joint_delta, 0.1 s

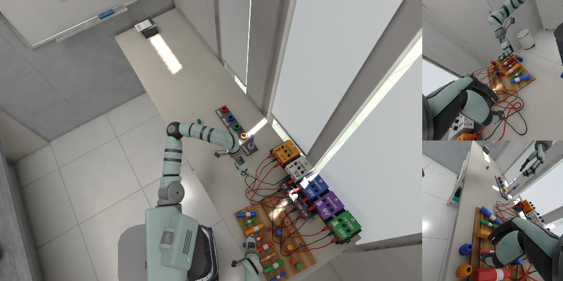R joints 82 57 -56 124 101 -73 30, 439 -31 86, 0 1 -100, 27 96 1, 27, tips 13 20 104, 18 59 105, 3 59 105. L joints 63 104 -27 112 151 -81 -5, 458 300 221, 0 0 -100, -50 87 0, 20, tips 12 -23 104, 18 -55 105, 3 -56 105. Torso joints 142. Base. Camera 358 -124 1509, -1 43 -90, 99 -14 -8

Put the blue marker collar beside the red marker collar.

R489500495507490504501501t500500500i500500500m500500500 L501499500499499499501501t500501500i500500500m500499500 B500500500
